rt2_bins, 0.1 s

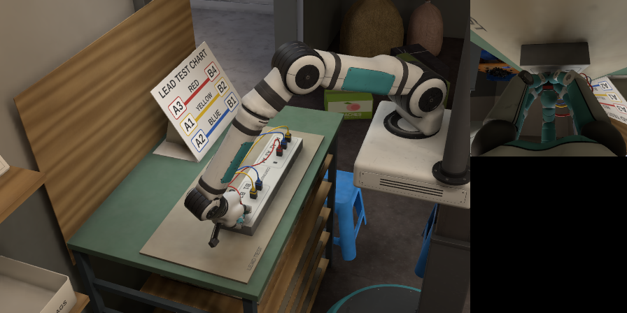R 484 223 78, -4 -71 -70, 55 -60 58, 17, tips 0 -14 147, 13 -5 146, 9 12 150, 13 -17 93, -17 -5 151. Base. Camera -49 1282 1122, 36 -73 -58, -91 -40 -8

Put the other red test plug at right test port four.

0 128 128 128 128 128 128 220 128 128 128 128 128 128 128 128 128 128 128 128 128 128 128 128 128 128
